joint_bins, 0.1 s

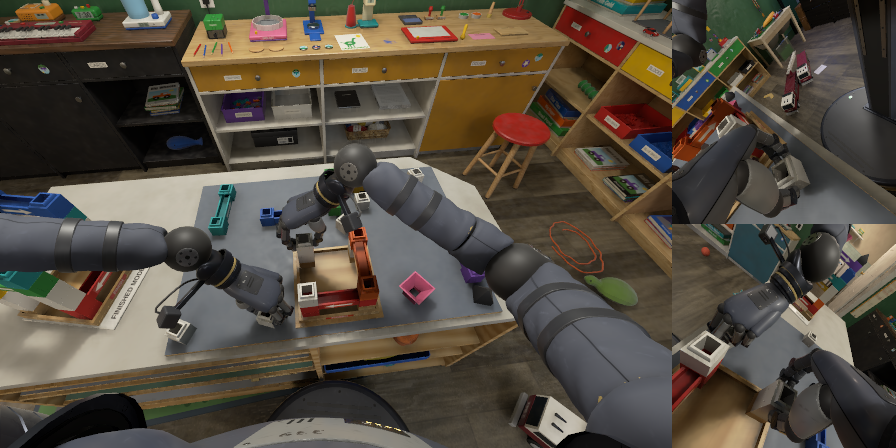R joints 54 10 -62 90 74 -76 -35, 449 98 103, -1 0 -100, -17 99 1, 30, tips 15 23 124, 23 68 126, 6 68 125, -10 43 56, -22 42 51. L joints 85 63 -122 126 97 -34 -52, 310 160 37, 0 0 -100, 17 98 0, 30, tips 15 -23 124, 24 -68 126, 6 -69 125, -9 -40 61, -21 -39 55. Torso joints 627. Base. Head 4 53. Camera 124 5 610, 60 4 -80, 7 -100 0

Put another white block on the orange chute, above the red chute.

128 128 128 128 128 128 128 46 127 117 130 128 134 130 128 134 130 128 128 128 128 128 128 128 128 128 128 128 128 128 41 128 128 128 128 128 128 128 128 128 128 128 128 128 128 127 128 128 128 128 128 128
